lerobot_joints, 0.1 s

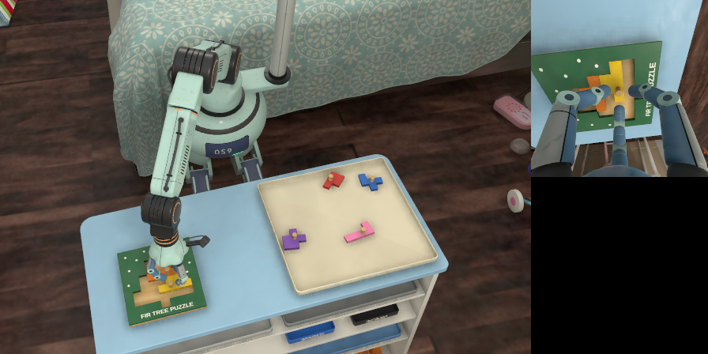R joints 26 37 75 8 53 5, 539 -260 70, 6 -1 -100, 82 -57 5, 31, tips 0 -23 146, 20 12 146, -21 12 146. Torso joints 117. Base. Camera 1436 -276 1453, -63 18 -75, 27 96 1
{"j1.pos": 25.8, "j2.pos": 37.4, "j3.pos": 75.3, "j4.pos": 8.0, "j5.pos": 53.2, "j6.pos": 4.6, "grip.pos": 22, "thumb_x.pos": 0.0, "thumb_y.pos": -23.0, "thumb_z.pos": 146.1, "index_x.pos": 19.9, "index_y.pos": 11.9, "index_z.pos": 146.2, "middle_x.pos": -20.8, "middle_y.pos": 11.7, "middle_z.pos": 146.4, "t1.pos": 116.7, "forward.pos": 0.0, "left.pos": 0.0, "turn_left.pos": 0.0}

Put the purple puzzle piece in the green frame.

{"j1.pos": 22.9, "j2.pos": 29.5, "j3.pos": 88.3, "j4.pos": 8.4, "j5.pos": 38.9, "j6.pos": 1.6, "grip.pos": 22, "thumb_x.pos": 0.0, "thumb_y.pos": -23.1, "thumb_z.pos": 146.1, "index_x.pos": 20.0, "index_y.pos": 12.1, "index_z.pos": 146.1, "middle_x.pos": -20.9, "middle_y.pos": 11.8, "middle_z.pos": 146.5, "t1.pos": 116.7, "forward.pos": 0.0, "left.pos": -0.2, "turn_left.pos": 0.0}
